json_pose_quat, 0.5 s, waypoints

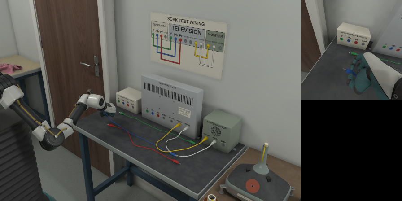R 530 -363 826, 15 39 -91, 95 -31 3, 0, tips 18 34 106, 22 55 108, 6 45 63, -10 43 56, -22 42 51. Base. Camera -634 -1436 1703, 75 48 -44, 54 -84 0
{"arm": {"position": [0.530, -0.363, 0.826], "rotation": [0.114, -0.790, -0.574, -0.180], "gripper": 0.000, "thumb": [0.018, 0.034, 0.106], "index": [0.022, 0.055, 0.108], "middle": [0.006, 0.045, 0.063], "ring": [-0.010, 0.043, 0.056], "little": [-0.022, 0.042, 0.051]}, "base": [0.000, 0.000, 0.000]}

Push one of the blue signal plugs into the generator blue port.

{"arm": {"position": [0.541, -0.308, 0.844], "rotation": [0.081, -0.889, -0.414, -0.181], "thumb": [0.023, 0.057, 0.090], "index": [0.024, 0.035, 0.093], "ring": [-0.010, 0.043, 0.055]}}
